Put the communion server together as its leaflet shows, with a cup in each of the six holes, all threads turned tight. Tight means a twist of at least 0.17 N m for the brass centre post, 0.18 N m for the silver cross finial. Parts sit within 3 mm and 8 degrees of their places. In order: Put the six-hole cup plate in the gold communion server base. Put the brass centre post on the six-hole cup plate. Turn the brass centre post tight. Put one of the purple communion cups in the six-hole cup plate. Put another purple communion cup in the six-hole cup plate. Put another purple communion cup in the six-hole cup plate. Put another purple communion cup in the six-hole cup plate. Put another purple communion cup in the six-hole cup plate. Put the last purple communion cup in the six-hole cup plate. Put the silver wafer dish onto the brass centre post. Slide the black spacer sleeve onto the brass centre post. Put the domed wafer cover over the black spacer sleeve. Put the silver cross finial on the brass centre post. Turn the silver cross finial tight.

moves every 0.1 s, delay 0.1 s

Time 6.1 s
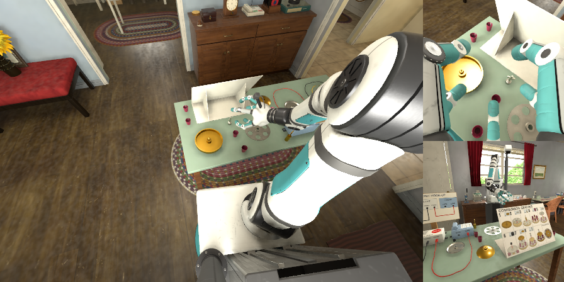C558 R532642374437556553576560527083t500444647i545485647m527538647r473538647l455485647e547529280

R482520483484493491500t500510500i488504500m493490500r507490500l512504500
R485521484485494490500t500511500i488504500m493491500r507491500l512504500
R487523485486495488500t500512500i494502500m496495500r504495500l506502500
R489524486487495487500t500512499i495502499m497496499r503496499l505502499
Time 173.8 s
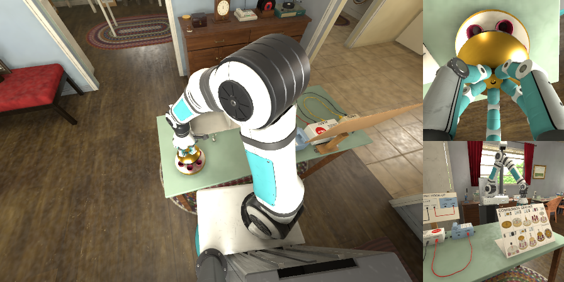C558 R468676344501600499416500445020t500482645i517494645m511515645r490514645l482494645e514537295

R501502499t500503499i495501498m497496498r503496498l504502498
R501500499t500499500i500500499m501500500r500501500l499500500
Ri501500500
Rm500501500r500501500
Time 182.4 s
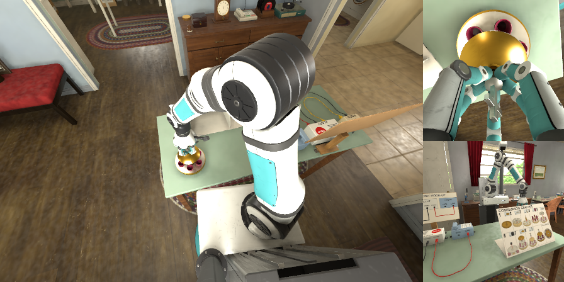C558 R469673344500600500404500470018t500484645i515495645m511514646r491514645l484495645e517535294

R501500500500553500500
R501500500500553500500
R501500500500554500500
R501500501500554500500
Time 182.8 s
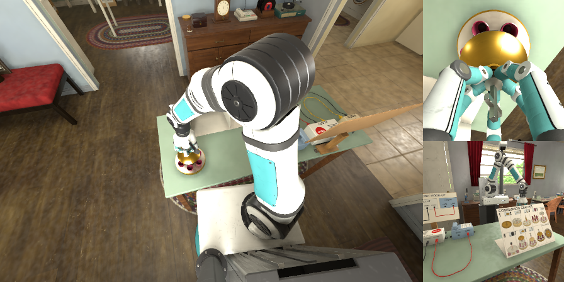C558 R469673344500600500411500547018t500484645i515495645m510514646r491514645l484495645e517535294

R501500501500554500500
R502500501500553500500
R502500501501553500500
R502500501501554500500
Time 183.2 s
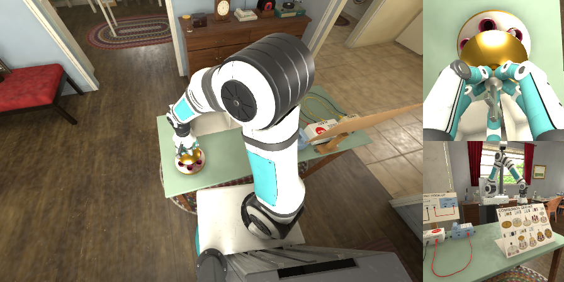C558 R469673344500600500470500595018t500484645i515495645m510514646r491514645l484495645e517535294

R502500500500554500500
R502500501500553500500
R502500501500553500500
R502500500500554500500
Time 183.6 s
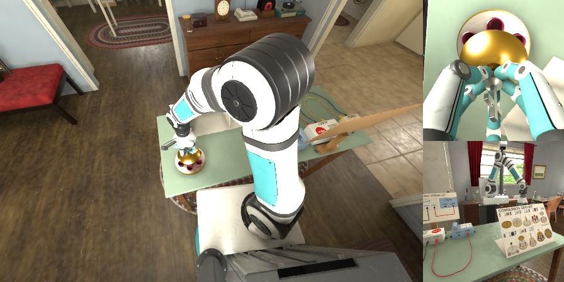C558 R469673344500600500546500589018t500484645i515495645m510514645r491514645l484495645e517535294

R502500500500554500500
R502500500500554500500
R502500500500554500500
R502500500500553500500
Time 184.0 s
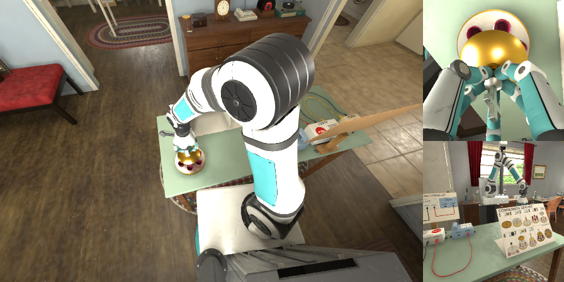C558 R469673344500600499596500529018t500484645i515495645m510514645r490514645l484495645e517535294

R502501500500553500500t500516491i480505488m484482485r512481486l519510487
R502501500501554500500t500506497i492502496m493493495r505492496l508504496
R502501500500552500500t500499500i500499500m500500501r501500500l500500501
R502501499500536500500i501500500m501500500r500501500l499500500
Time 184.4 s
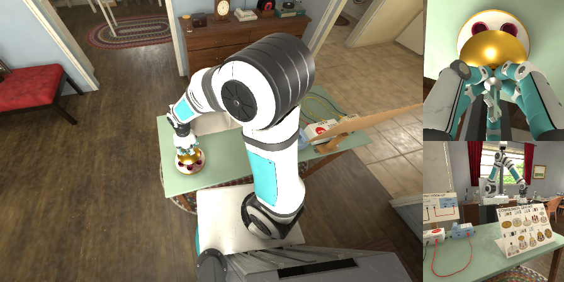C558 R469673344500600500589500454020t500482646i516495645m511515646r490515646l483494646e517535294

Rm500500499
Rt500500499i501500499m500501499r499500499l500500499
Rt500498499i502500499m501502499r498501499l498499499
Rt500495500i506498500m503505500r496504500l495498500
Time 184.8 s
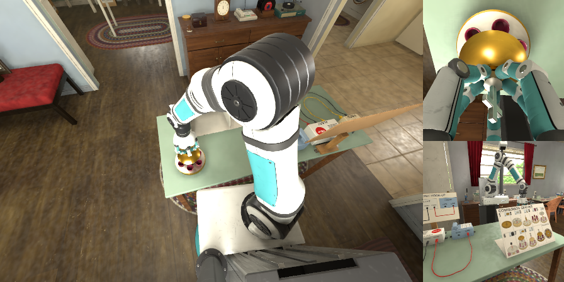C558 R469673344500600500582500443023t500480646i518494645m512516646r489516645l481494646e517535294

Rt500493500i506498501r496505500l494498500
R501499500500499500500t500495501m502504501r497504501l496499501
R501499500500483500500t500498501i503499501
R501499500500462500500
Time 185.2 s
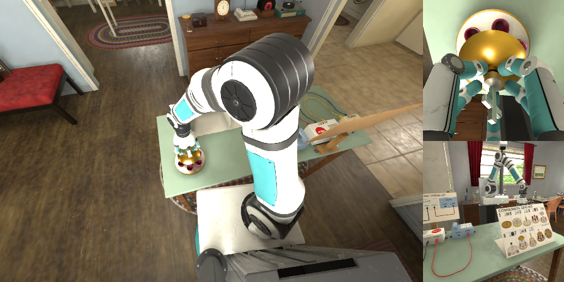C558 R469674344500600500587500451034t500474646i523492646m514520646r485520646l476492646e516536294

R501499499500451500500
R501499499500448500500
R501499499500447500500
R501499499500447500500
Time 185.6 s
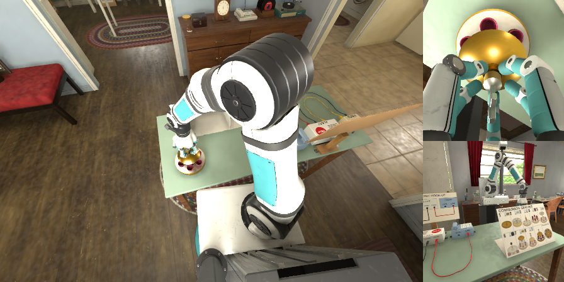C558 R469674344500600500597500525034t500475647i524492646m514520646r485521646l476492646e516536294

R501498499500448500500
R501498499500448500500
R501499500500448500500
R501499500500447500500
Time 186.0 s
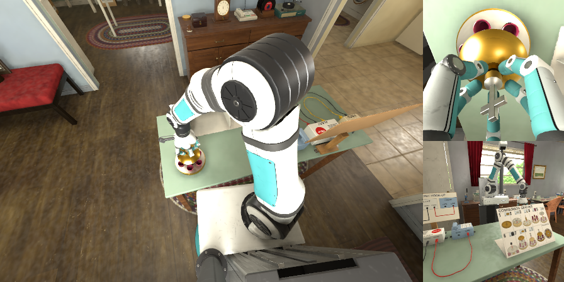C558 R469673344500600500552500585034t500475647i524492646m514520646r485521646l476492646e516535294

R501499499500447500500
R501499499500448500500
R501499499500448500500
R501499500500447500500
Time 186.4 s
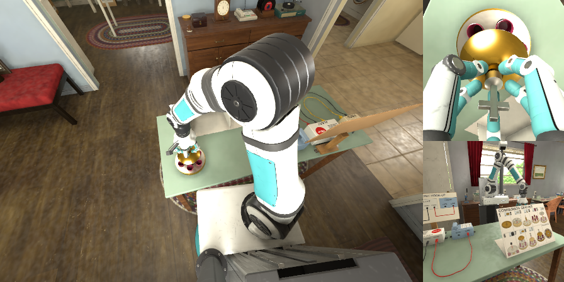C558 R469673344500600500477500597034t500475647i524492646m514520646r485521646l476492646e517535293

R501499499500447500500
R501499499500448500500
R501499499500448500500
R501499500500447500500
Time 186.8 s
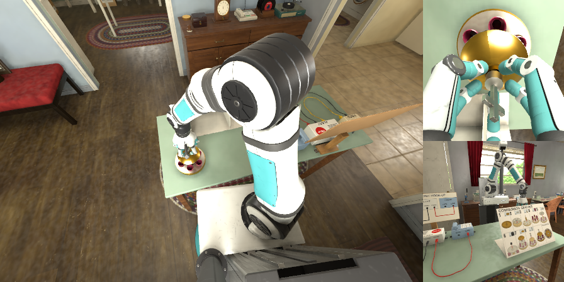C558 R469673344500600500415500553034t500475647i524492646m514520646r485521646l476492646e517535293

R501499500500447500500
R501499499500448500500
R501499499500448500500
R501499499500447500500
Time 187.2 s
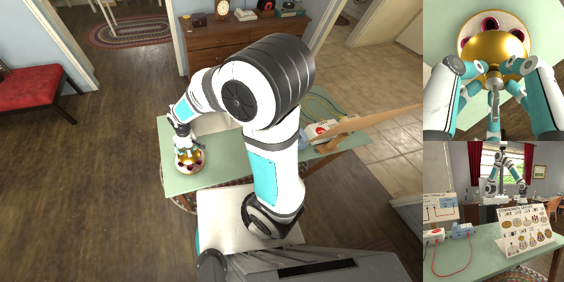C558 R469673344500600500403500477034t500475647i524492646m514520646r485521646l476492646e517535293

R501499499500447500500
R501499499500448500500
R501499499500448500500
R501499499500448500500
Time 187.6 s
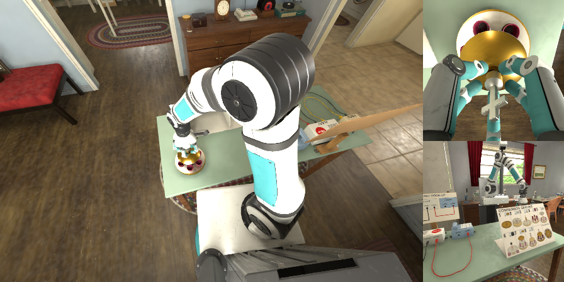C558 R469673344500600499447500415034t500475647i524492646m514520646r485521646l476492646e517535294

R501499499501447500500
R501499500501447500500t500501500
R501499499500448500500t500505500i497501500m498497500r502497500l504501500
R501499499500449500500t500508500i494502500m496494500r504494500l507502500
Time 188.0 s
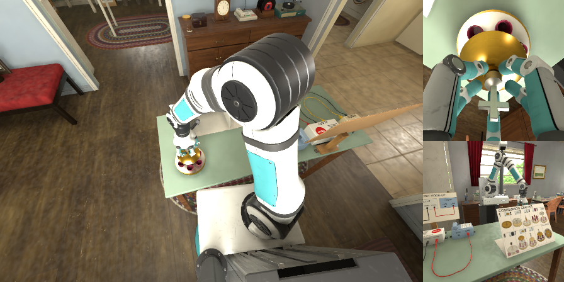C558 R469673344500600500512500401034t500475647i524492646m514520646r485521646l476492646e516535293

R501499499500465500500t500505500i490503500m494492500r506492500l510503500
R501499500500486500500t500505500i496501500m497496500r503496500l505501500
Rt500505500i496501500m497496500r503496500
Rt500505497i494502496m496494496r504495496l507502496
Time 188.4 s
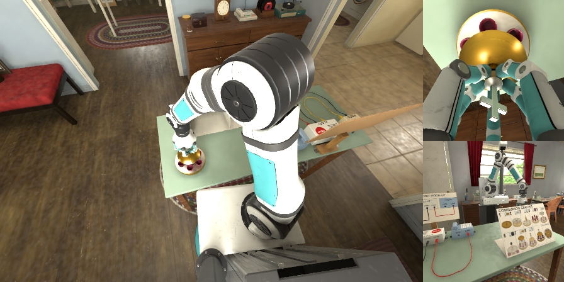C558 R469673344500600500551500414021t500482647i518494647m511515647r489515647l482494647e516535294

R501499499500501500500t500510493i485505491m491487490r510487490l516505490
R501499499500518500500t500516489i477507485m486480484r514480484l524508484
R501499500500539501500
R501498500500551501500m486482486r513482486
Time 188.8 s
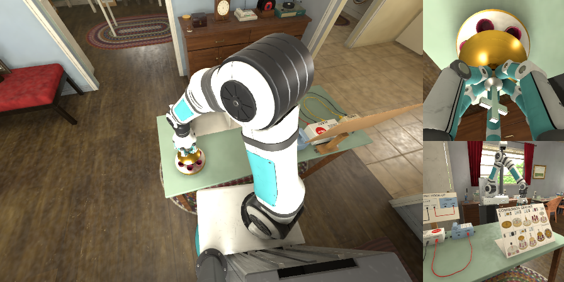C558 R469673344500600500526500403018t500484646i516495646m510513646r490514646l483496646e517535294

R501498499500553500500l523505486
R501498500500553500500i479507486
R501498500500554500500
R501498500500554500500
